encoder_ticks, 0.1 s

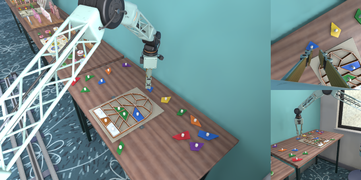R joints -22 60 70 0 52 59, 928 358 71, -3 -1 -100, -61 -80 2, 29. Torso joints 154. Base. Camera 278 -363 863, 45 60 -66, 80 -60 0
1802,2726,2840,2051,2643,2717,29,154,0,0,2048

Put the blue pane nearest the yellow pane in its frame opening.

1802,2747,2801,2050,2644,2717,29,154,0,0,2048
